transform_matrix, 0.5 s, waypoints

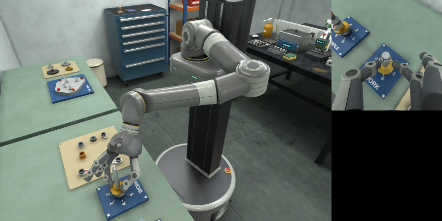R 660 209 918, 54 26 -80, 44 -90 0, 29, tips 0 -28 176, 30 96 176, 0 25 179, -30 98 175. Base. Camera 848 678 1551, -54 -62 -58, -75 66 -1
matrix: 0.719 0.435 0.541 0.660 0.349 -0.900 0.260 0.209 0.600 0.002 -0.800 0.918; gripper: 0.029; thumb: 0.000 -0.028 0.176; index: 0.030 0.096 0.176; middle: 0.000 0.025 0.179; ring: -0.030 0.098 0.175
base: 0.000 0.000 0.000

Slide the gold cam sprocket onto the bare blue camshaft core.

matrix: 0.717 0.437 0.543 0.660 0.349 -0.900 0.263 0.209 0.603 0.001 -0.798 0.913; gripper: 0.037; thumb: 0.000 -0.035 0.176; index: 0.030 0.118 0.164; middle: 0.000 0.032 0.179; ring: -0.030 0.114 0.165
